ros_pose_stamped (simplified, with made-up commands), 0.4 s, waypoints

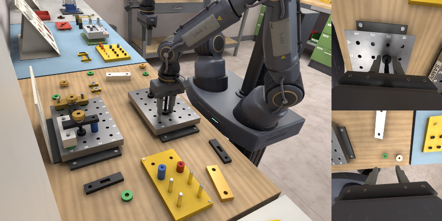R 285 -382 172, 0 0 -100, 0 -100 0, 50. L 380 10 60, 0 0 -100, 100 -1 0, 33. Base. Camera 733 600 540, -42 -70 -57, -88 46 8
right_pose: {position: {x: 0.2852, y: -0.3824, z: 0.1722}, orientation: {x: -1.000, y: -0.001, z: 0.002, w: 0.001}}
right_gripper: {position: 0.0503}
left_pose: {position: {x: 0.3799, y: 0.0101, z: 0.0596}, orientation: {x: -0.709, y: -0.705, z: -0.002, w: 0.001}}
left_gripper: {position: 0.0327}
base: {forward: 0.0000, left: 0.0000, turn_left: 0.000}

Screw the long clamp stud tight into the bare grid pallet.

right_pose: {position: {x: 0.2850, y: -0.3823, z: 0.1723}, orientation: {x: -1.000, y: -0.001, z: 0.002, w: 0.001}}
left_pose: {position: {x: 0.3800, y: 0.0095, z: 0.0600}, orientation: {x: -0.710, y: -0.704, z: -0.002, w: 0.002}}
left_gripper: {position: 0.0000}
base: {forward: 0.0002, left: -0.0001, turn_left: 0.000}
